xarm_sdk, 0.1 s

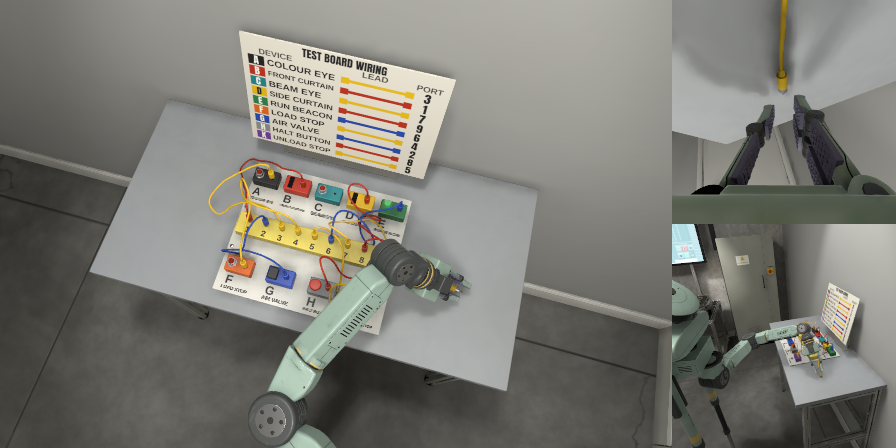R 758 103 917, 23 -59 -77, 95 -3 31, 24. Base. Camera 427 237 2020, 31 15 -94, 42 -91 -1
arm.set_servo_cartesian([758.3, 103.5, 916.7, 158.1, 33.8, 75.5])
arm.set_gripper_position(171)
base.move(0.0, 0.0, 0.0)

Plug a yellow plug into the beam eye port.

arm.set_servo_cartesian([756.8, 111.6, 921.7, 158.5, 33.4, 77.2])
base.move(0.0, 0.1, 0.0)
